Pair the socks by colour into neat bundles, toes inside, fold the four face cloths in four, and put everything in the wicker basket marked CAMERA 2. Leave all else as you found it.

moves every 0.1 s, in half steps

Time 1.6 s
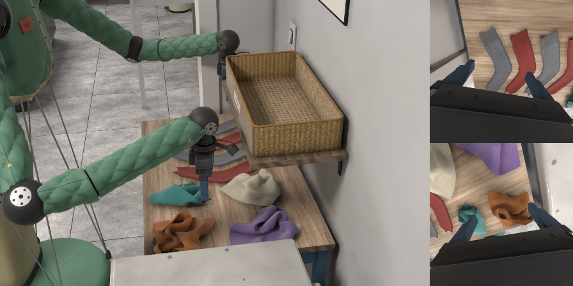C530 R485727570500600500492500400110e371694519 L509729729500600500492500400110e408704800

R498496502 L498498502
R494496511 L498500502500500498500
R488498524500498498494 L498502500499498494494
R480498544499496496500 L498506500500496490500
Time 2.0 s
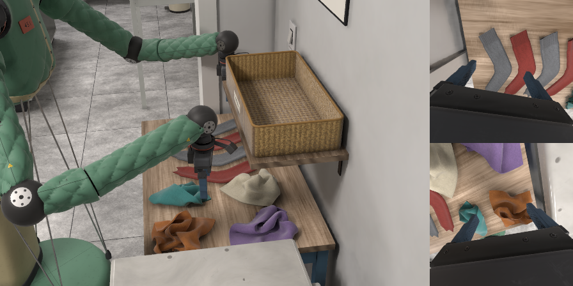C530 R483727573501600500493500400104e371695519 L509729729503600500493500400104e407704800

R475498562499496496496 L498508498501496484496
R472500570499496496500 L497512496501496482500
R472502570501496496496 L499514494499496484496
R472504572501494496500 L500514490499494484500
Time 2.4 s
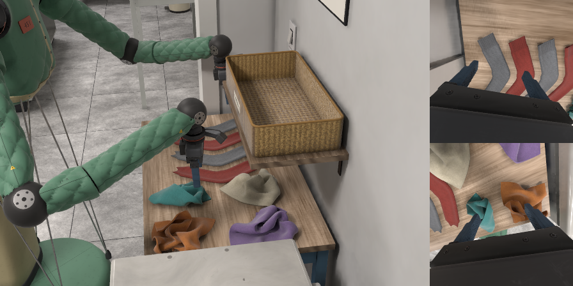C530 R478727587504600500496500400096e370699522 L509732728515599501496501400096e403706802

R472506572501494496496 L502514487501494482496
R474508570499494496500 L499514486501496482500
R476508569499496494496 L501514484499496482496
R476508569501496494500 L501514482499496482500
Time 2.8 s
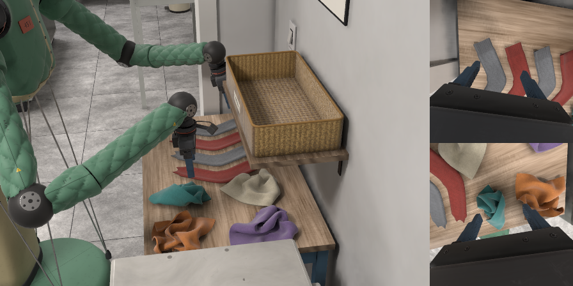C530 R473730602508600500500500400088e370703527 L510736725527596501500501400088e399709802

R476508569501494496496 L500514480501496482496
R478510569501494496500 L502512479501494482500
R480512569501496496496 L502514479499494482496
R480512569499496496500 L502516477499496482500
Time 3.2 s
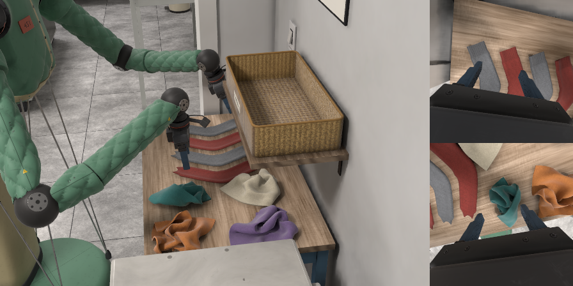C530 R468732617511599501504500400080e371709534 L510740720540592503504501400080e395713800

R480512571499494496496 L502514475501496482496
R484512568501494494500 L503514473501496482500
R484514568501494494496 L503514473501496482496
R486514568501496496500 L501514473501494482500
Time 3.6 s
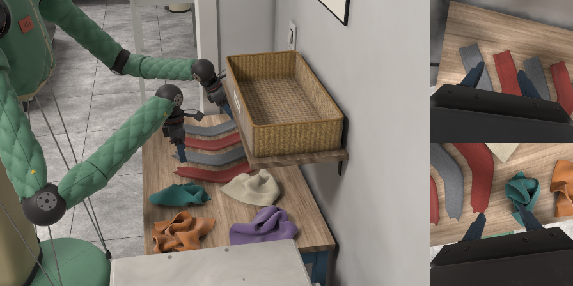C530 R465736632515599501508500400072e373713541 L512743715551586505508501400072e392717797

R486514570501496496496 L501516471499494482496
R487514565499496496500 L503516471499496486500
R489516565499496496494 L503516471500498488494
R492518569 L506514468501498492500
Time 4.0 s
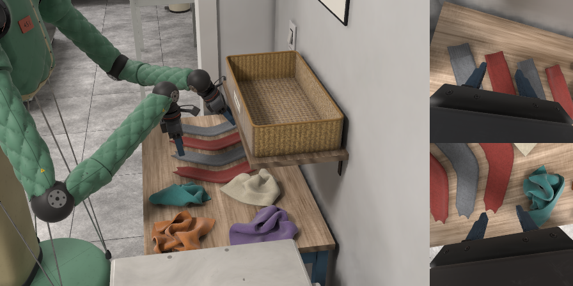C530 R463740646517599501511500401062e376718550 L512747708559580506511500401062e390721792

R491518565500498500495 L506516466501498496495e517508469
R490522567 L507516460500500498500
R492526567502500500495 L508516456500500500495
R491528565e515514548 L508516452
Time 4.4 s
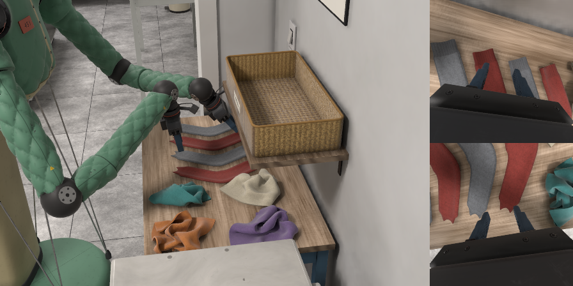C530 R461745661517599502511500401052e378723561 L515751700560580507511500401052e392723785

R493528562500500498495 L509516450500500500495
R493530564 L511516447
R491534565500500500497 L510516445500500500497
R494530556 L510514452
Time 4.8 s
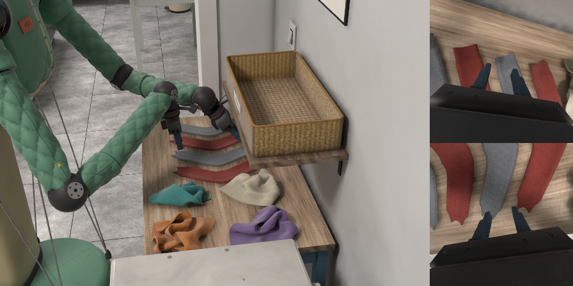C530 R460753674517599501511499401044e380726571 L517756689560580507511500401044e395725775

R495522541 L507510462
R496512525 L504504475
R498502511
hold
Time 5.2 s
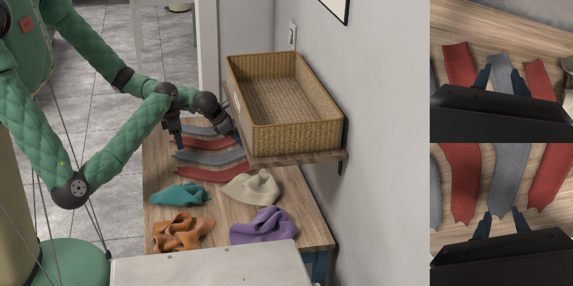C530 R460755679517599501511500401044e381728576 L518757685560580507511500401044e397726770

R498496498
hold
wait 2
R498496498 L496496499
L496494499
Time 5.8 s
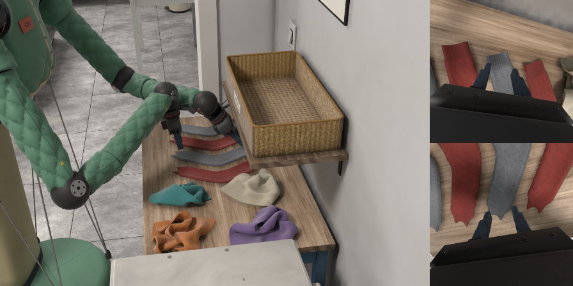C530 R460755679517599502511500401044e381728576 L518757685560580507511500401044e397726770

hold
hold
L500498500
R498506502 L504504501
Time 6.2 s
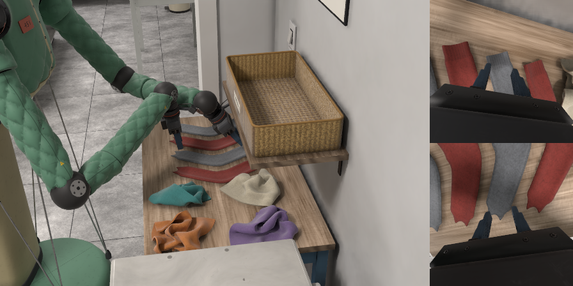C530 R460755679517598502511500401044e381728576 L518757685560580507511500401044e397726770

R497518507500500500496 L510512500500500500496
R498528511 L516518501
R500534510500500500494 L518522501500502500494e517492491
R499534508 L514524501
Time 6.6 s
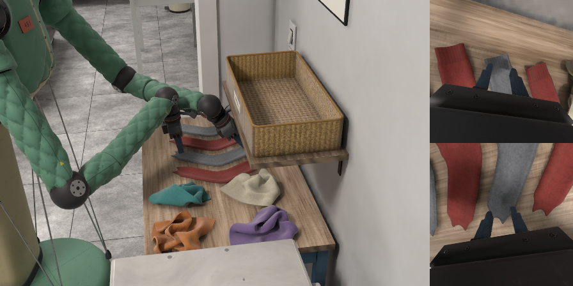C530 R460762681517599501511500401038e380729578 L522762685560580506511500401038e398725769

R497528505 L509520503500500498500
R498522500 L502516500
R498518498 L500514500
R500510498 L500510500
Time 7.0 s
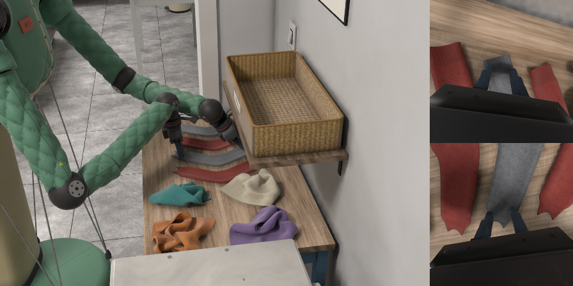C530 R460767681517599501511500401038e378730579 L523766685560580506511500401038e398725768

R500506500 L500506500
hold
hold
L498496498
hold
R498498498
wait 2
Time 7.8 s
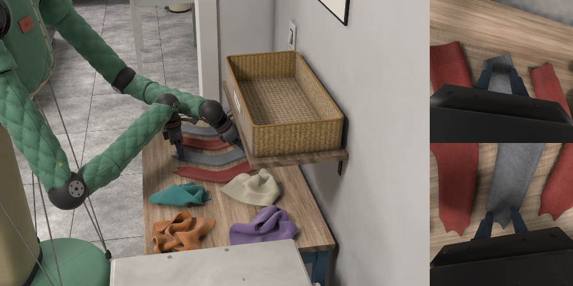C530 R460768681517599501511500401038e378730579 L523767685560580506511500401038e398726768

L498498500
R498500500500500500495 L498500500500500500495
hold
L498500498
hold
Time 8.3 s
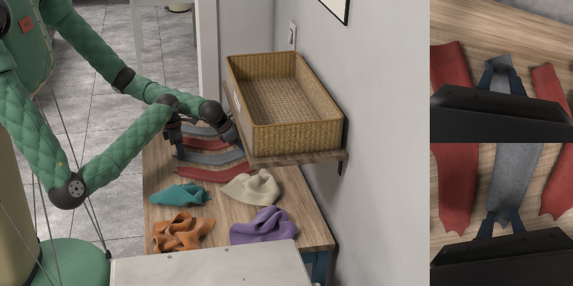C530 R460768681517599501511500401033e378730579 L523767685560580506511500401033e398726768

hold
R500498498502500500494 L500500498500500500494
hold
L498500500
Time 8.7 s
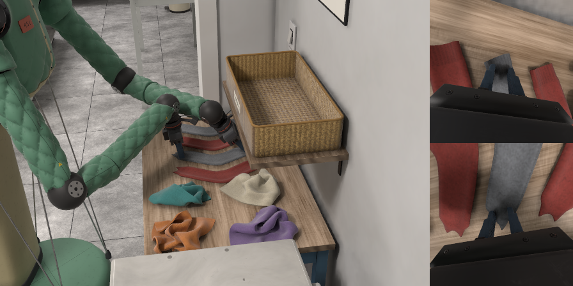C530 R460768681517599502511500401027e378730579 L523767685560580506511500401027e398726768

hold
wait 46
R498500498500500498494 L498500500500500500494
hold
R498498500
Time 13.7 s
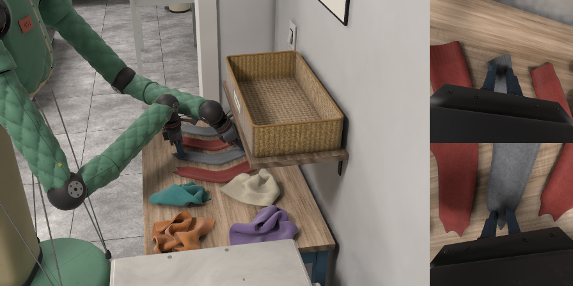C530 R460768681518598502511500401021e378730578 L523767685560580506511500401021e398726768

hold
hold
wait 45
R498498498500500500494 L498500498500500502494
hold
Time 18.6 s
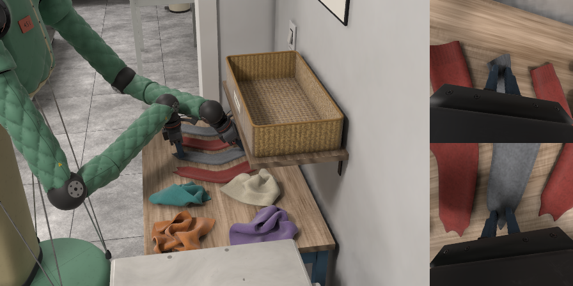C530 R460768681518598502511500401015e378730579 L523767685560580506511500401015e398726768

hold
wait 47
R498500500500500500494 L500500500500500500494
hold
hold
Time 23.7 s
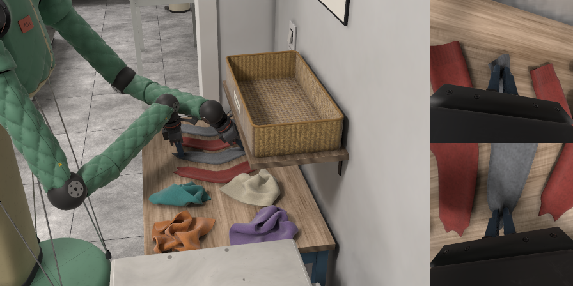C530 R460768681517598502511500401009e378730579 L524767685560580506511500401008e398726768

hold
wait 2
R500498498500500500497 L498500498500500500497
hold
hold
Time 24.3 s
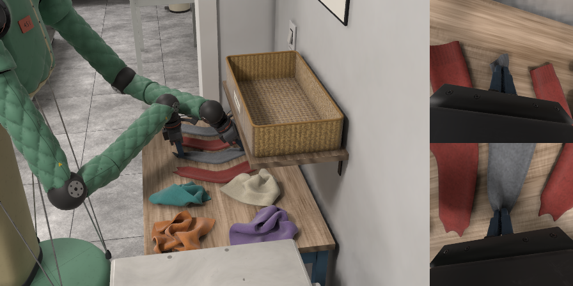C530 R460768681517598502511500401004e378730579 L524767685560580506511500401004e398726768

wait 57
R496488501 L496488501
R492474499e514494498 L492476501
R490458502 L490460502
R489448504 L489450504
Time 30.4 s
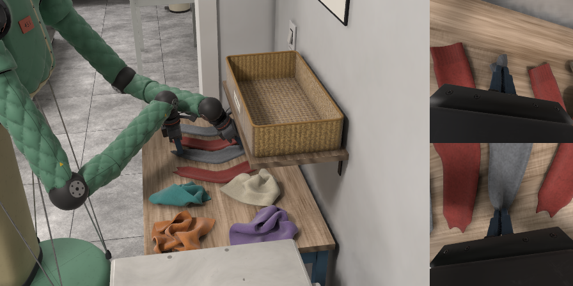C530 R460763681518598502511500401004e379729578 L522763685560580506511500401004e398726769

R489448508 L491446506e514488510
R492448512 L492448510e514486512
R493450518 L495450515e512488512
R492450524 L494450523e509488517
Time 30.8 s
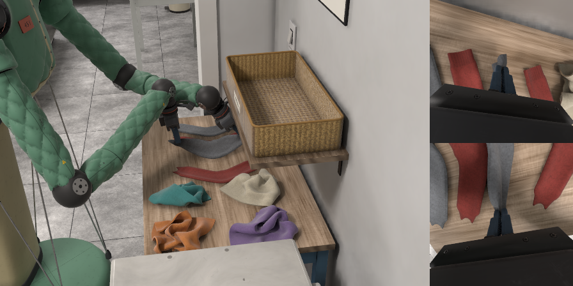C530 R458753684518598502511500401004e382728580 L521752688560580506511500401004e399723773

R494452532 L494452532
R493452538 L493452538
R491460540 L491460540
R491466542 L491466542
